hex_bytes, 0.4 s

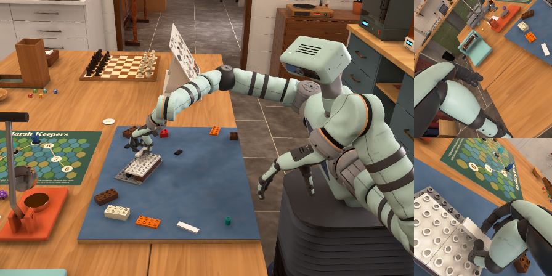R -201 713 1130, 2 100 -6, -93 4 36, 5, tips 15 26 90, 16 49 91, 6 38 53. L 173 472 621, 0 100 0, 100 0 4, 81, tips 13 10 103, 18 -89 104, 3 -90 105. Base. Camera 775, 2 50 87, 100 -3 0

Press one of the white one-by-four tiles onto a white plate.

7FF8058177A07BA825FFF800800800800800800800800800800800800800800800000800800800800800800800800800800800800
